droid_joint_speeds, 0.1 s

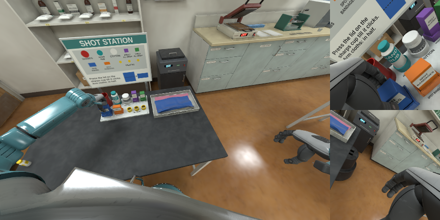R joints 12 111 -35 139 39 -37 75, 357 -377 203, 0 0 -100, 100 -1 0, 62, tips 15 8 124, 21 86 125, 4 85 125. L joints 11 58 -15 96 31 -58 45, 476 488 77, 1 2 -100, -91 -40 -2, 30, tips 15 -24 124, 21 -69 125, 4 -69 125. Torso joints 359. Base. Camera 125 17 610, 61 14 -78, 22 -98 0

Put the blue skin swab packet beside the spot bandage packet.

[-0.01, 0.00, 0.01, 0.00, 0.00, 0.00, 0.00, 0.35, 0.000, 0.000, 0.000, 0.000, 0.000, 0.000, 0.000, 0.000, 0.000, 0.05, -0.04, -0.03, -0.06, -0.02, 0.01, -0.02, 0.85, 0.000, 0.000, 0.000, 0.000, 0.000, 0.000, 0.000, 0.000, 0.000, 0.000, 0.000, 0.000, 0.00]
